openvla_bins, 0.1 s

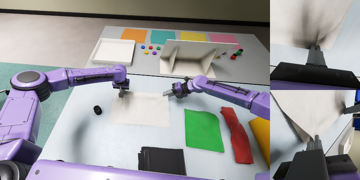R 194 28 763, -68 28 67, -69 -54 -48, 5. L -78 5 786, 2 43 90, -99 -8 6, 3. Base. Head 6 54. Camera 683, 0 -58 -81

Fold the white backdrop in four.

128 128 128 128 128 128 0 128 127 126 128 122 132 12 128 128 128 128 128
